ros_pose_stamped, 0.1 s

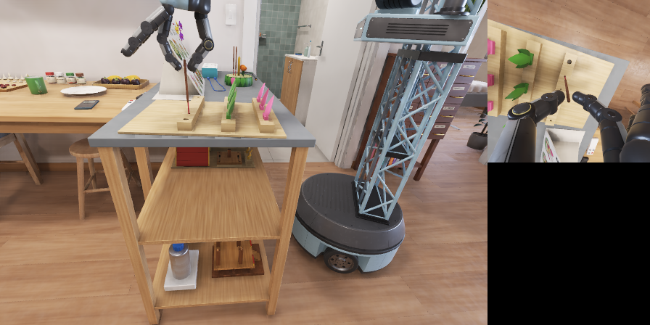R 603 660 1012, 7 5 -100, 80 59 9, 13, tips 0 -19 176, 30 124 157, 0 17 178, -30 125 157. Base. Camera 262 1193 1072, 27 -83 -48, -94 -33 5
pose: {position: {x: 0.6029, y: 0.6598, z: 1.0121}, orientation: {x: 0.449, y: 0.893, z: 0.038, w: 0.020}}
gripper: {position: 0.0127}
thumb: {thumb_x: 0.0000, thumb_y: -0.0194, thumb_z: 0.1758}
index: {index_x: 0.0303, index_y: 0.1243, index_z: 0.1569}
middle: {middle_x: 0.0000, middle_y: 0.0166, middle_z: 0.1785}
ring: {ring_x: -0.0303, ring_y: 0.1246, ring_z: 0.1570}
base: {forward: 0.0000, left: 0.0000, turn_left: 0.000}

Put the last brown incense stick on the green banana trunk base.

pose: {position: {x: 0.6031, y: 0.6602, z: 1.0086}, orientation: {x: 0.449, y: 0.893, z: 0.039, w: 0.020}}
gripper: {position: 0.0030}
thumb: {thumb_x: 0.0000, thumb_y: -0.0151, thumb_z: 0.1759}
index: {index_x: 0.0303, index_y: 0.1238, index_z: 0.1575}
middle: {middle_x: 0.0000, middle_y: 0.0106, middle_z: 0.1784}
ring: {ring_x: -0.0303, ring_y: 0.1248, ring_z: 0.1570}
base: {forward: 0.0001, left: 0.0000, turn_left: 0.000}
